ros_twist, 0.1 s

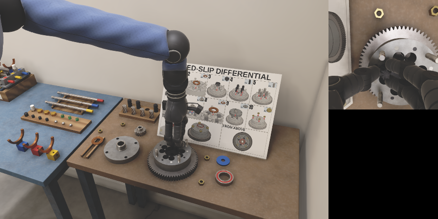R 586 -767 878, -1 -1 -100, -81 58 0, 7, tips 0 -16 176, 15 13 177, -15 14 178. Base. Camera -131 -587 1524, 81 -15 -57, -22 -97 -6

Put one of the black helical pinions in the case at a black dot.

twist: {linear: {x: 0.000, y: 0.000, z: 0.000}, angular: {x: 0.00, y: 0.00, z: 0.00}}
gripper: {position: 0.000}
thumb: {thumb_x: 0.000, thumb_y: 0.000, thumb_z: 0.000}
index: {index_x: 0.000, index_y: 0.000, index_z: 0.000}
middle: {middle_x: 0.000, middle_y: 0.000, middle_z: 0.000}
cmd_vel: {linear: {x: 0.000, y: 0.000}, angular: {z: 0.00}}
